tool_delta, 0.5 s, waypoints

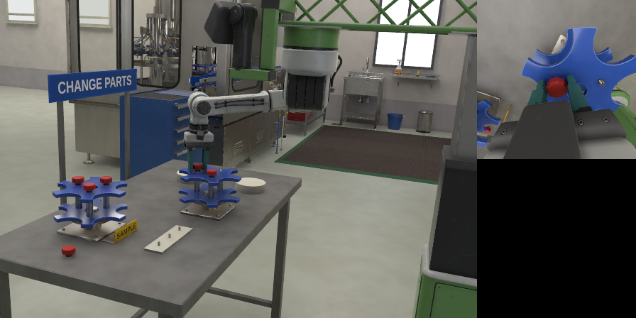R -121 448 1662, 0 100 0, 95 0 32, 41. Base. Camera 604, 1 24 97, 100 -5 0

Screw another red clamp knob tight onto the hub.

R500500499500500370500 B500500500
